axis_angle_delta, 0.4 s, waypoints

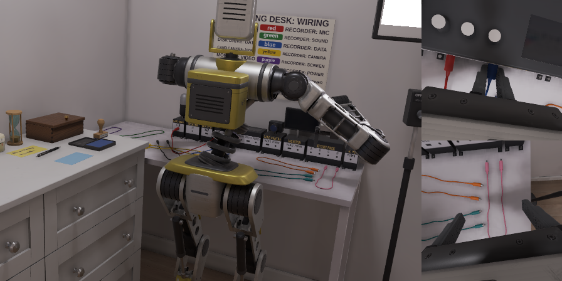R 385 -321 882, 46 8 -88, 17 -99 0, 110. L 588 157 794, 42 0 -91, -1 -100 0, 18. Base. Camera -1416 -510 1346, 90 35 -26, 38 -92 8

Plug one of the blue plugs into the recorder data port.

right position: 0.0 0.0 0.1
left position: -0.4 0.0 0.0; rotation: 0.02 -0.89 0.45 0.2; gripper: 0.0
